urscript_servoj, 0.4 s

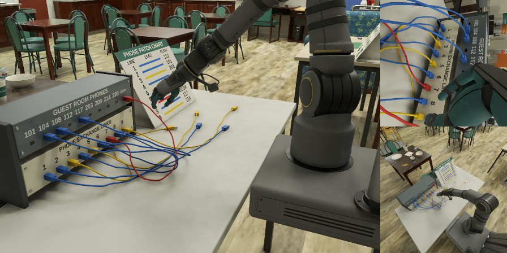R joints 59 12 47 128 82 17 -158, 500 -44 986, 47 -32 -83, 56 83 0, 14, tips 13 21 105, 13 58 105, 5 36 62. Torso joints 571. Base. Camera 48 768 1312, 37 -84 -39, -91 -40 0
servoj([1.0344, 0.2020, 0.8170, 2.2262, 1.4228, 0.3047, -2.7635])
rq_move(212)
set_thumb([0.013, 0.021, 0.105])
set_index([0.013, 0.058, 0.105])
set_middle([0.005, 0.036, 0.062])
set_torso([0.571])
set_base([0.000, 0.000, 0.0000])

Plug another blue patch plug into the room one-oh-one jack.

servoj([1.0123, 0.1403, 0.6328, 2.3266, 1.7770, 0.3013, -3.0227])
rq_move(211)
set_index([0.012, 0.059, 0.105])
set_base([0.000, 0.000, -0.0001])
